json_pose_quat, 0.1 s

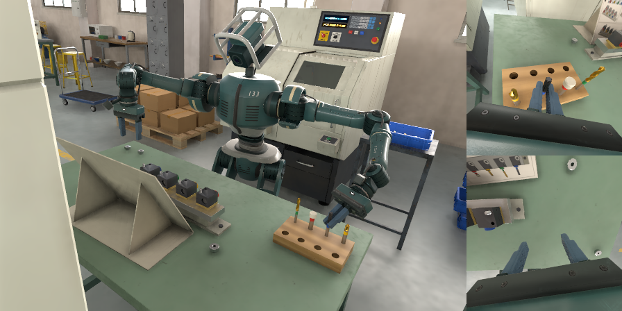R 439 -313 182, 0 -1 -100, 0 -100 1, 66. L 489 468 81, 67 -48 -57, -58 -81 0, 9. Base. Camera 1327 496 631, -84 -35 -41, -41 91 6
{"right": {"position": [0.439, -0.313, 0.182], "rotation": [0.004, 1.000, -0.001, 0.000], "gripper": 0.066}, "left": {"position": [0.489, 0.468, 0.081], "rotation": [0.140, 0.844, -0.271, 0.442], "gripper": 0.009}, "base": [0.000, 0.000, 0.000]}

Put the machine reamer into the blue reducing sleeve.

{"left": {"position": [0.489, 0.468, 0.095], "gripper": 0.000}}
